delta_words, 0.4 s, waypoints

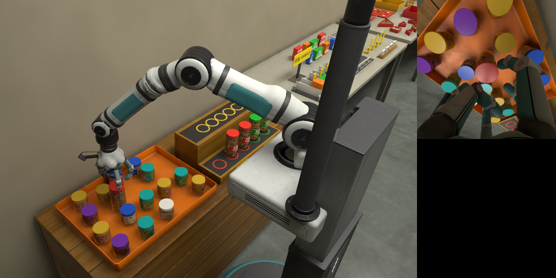R -327 962 992, 0 100 1, 68 0 73, 63, tips 0 28 100, 43 -14 146, 27 37 146, -27 36 147, -43 -14 147. Base. Camera 1141, 2 61 79, 100 -4 0

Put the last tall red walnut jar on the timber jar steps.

R right 5 down 53 away 3 tipaway 0 close 1t500500501i500500500m500500500r500500500l500500500 B500500500
